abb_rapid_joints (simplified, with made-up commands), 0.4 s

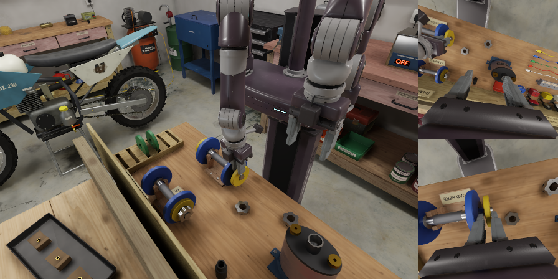R joints -38 40 22 104 17 21 28, 313 37 956, -15 2 -99, 11 99 0, 17. L joints 13 4 4 124 0 48 -13, 350 255 1199, 1 0 -100, 1 100 0, 68. Torso joints 843. Base. Camera 785 401 1554, -54 -57 -62, -70 71 -5
T_ROB_R: MoveAbsJ [-37.7,40.5,21.6,103.6,17.1,21.2,27.8], v10, fine, tool0;
T_ROB_R: g_MoveTo 17.4;
T_ROB_L: MoveAbsJ [12.5,4.0,3.7,123.8,-0.2,47.6,-12.9], v10, fine, tool0;
T_ROB_L: g_MoveTo 68.0;
Set_torso [843.0];
Set_base [0.0,0.0,0.0];

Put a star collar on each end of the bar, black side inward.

T_ROB_R: MoveAbsJ [-35.9,33.0,20.2,106.3,19.3,22.7,22.7], v150, fine, tool0;
T_ROB_R: g_MoveTo 54.7;
T_ROB_L: MoveAbsJ [13.4,7.9,13.6,131.9,-1.9,20.7,-13.2], v300, fine, tool0;
Set_torso [844.2];
Set_base [-0.2,-0.1,0.0];
